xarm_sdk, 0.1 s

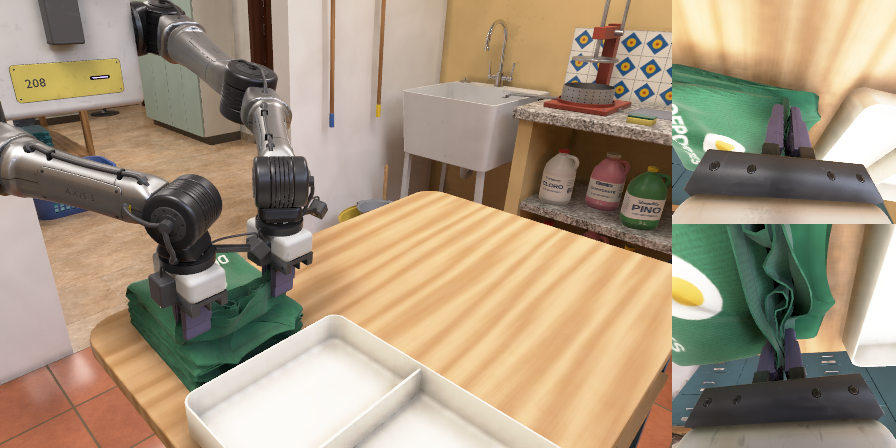R 669 -89 75, -8 0 -100, 100 1 -8, 7. L 669 60 76, -8 0 -100, 100 1 -8, 7. Base. Camera 1196 -344 482, -64 65 -42, 71 71 1
right.set_servo_cartesian([669.3, -88.7, 74.9, -175.3, -0.2, 90.8])
right.set_gripper_position(59)
left.set_servo_cartesian([669.2, 60.2, 75.9, -175.4, -0.1, 90.8])
left.set_gripper_position(61)
base.move(0.0, 0.0, 0.0)

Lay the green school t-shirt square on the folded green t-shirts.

right.set_servo_cartesian([673.8, -89.2, 67.1, -175.5, 0.0, 90.7])
right.set_gripper_position(5)
left.set_servo_cartesian([672.3, 60.4, 68.6, -175.9, -0.1, 90.7])
left.set_gripper_position(0)
